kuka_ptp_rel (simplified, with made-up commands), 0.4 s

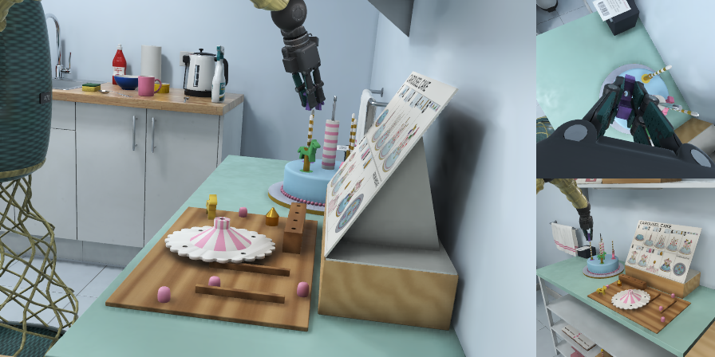R joints 135 8 32 85 -27 -35 -9, 896 37 1096, 34 30 -89, 67 -75 0, 16. Torso joints 610. Base. Camera 852 -1409 1244, -4 97 -25, 100 6 8

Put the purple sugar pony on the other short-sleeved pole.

PTP_REL {A1 -0.77, A2 -0.06, A3 -0.29, A4 0.79, A5 -1.04, A6 1.71, A7 0.72}
GRIP(0.2)
